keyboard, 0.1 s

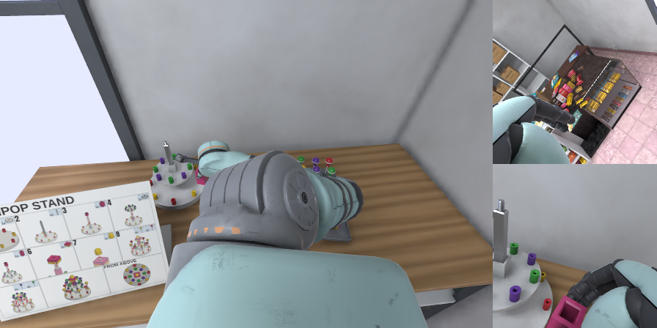R -139 543 533, -43 90 7, 21 2 98, 21, tips 13 22 104, 20 56 105, 6 56 105. L -447 112 -336, 0 100 0, 100 0 -9, 81, tips 13 10 103, 18 -89 104, 3 -90 105. Base. Head -85 44. Camera 718, 0 69 72, 100 0 0

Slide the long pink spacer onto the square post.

R> a14 r15 w11 q2 x15
